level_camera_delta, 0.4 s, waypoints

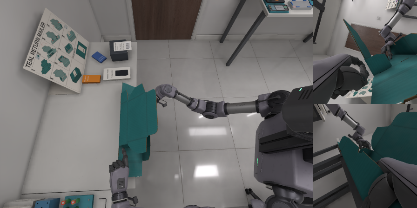R -83 884 298, -71 58 -40, -16 -68 -72, 96, tips 16 -8 123, 26 105 124, 5 106 125, -16 107 122, -39 101 104. L -161 782 50, -49 55 67, -33 59 -73, 0, tips 33 -78 94, 26 -110 121, 5 -40 64, -11 -37 59, -27 -36 55. Base. Camera 1667, 3 91 40, 100 -3 0

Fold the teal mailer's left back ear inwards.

R495512498499499496488t500500500i500500500m500481501r500500500l499501499 L532531457484474498500t501500500i500501500m500500500r500500501l500500500 B500500500
